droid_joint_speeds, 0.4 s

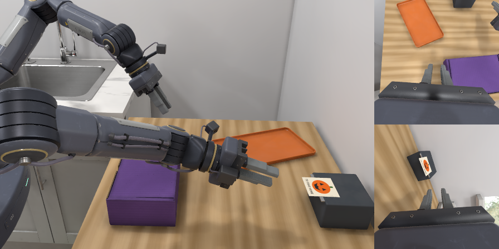R joints 8 56 24 77 40 -46 36, 774 -205 146, 92 -24 -30, 23 -27 93, 23. L joints 25 37 55 96 115 -48 31, 580 114 172, 51 -21 -83, -36 -93 2, 20. Torso joints 529. Base. Camera 504 -752 596, 14 86 -48, 99 -16 0

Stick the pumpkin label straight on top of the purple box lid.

[-0.14, 0.55, -0.20, -0.83, -0.27, 0.30, -0.28, 0.79, 0.03, -0.02, 0.02, -0.01, 0.04, -0.04, -0.04, 0.82, 0.000, 0.000, 0.000, 0.000]
